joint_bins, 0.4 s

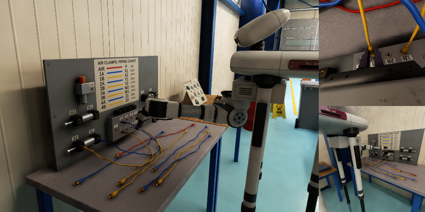R joints -38 96 97 100 -67 -69 -67, 858 -98 940, 50 1 -87, 1 100 1, 13. Torso joints 664. Base. Camera 63 1070 1443, 46 -85 -24, -88 -48 1

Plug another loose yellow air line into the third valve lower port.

132 126 128 120 128 129 132 1 128 128 128 128
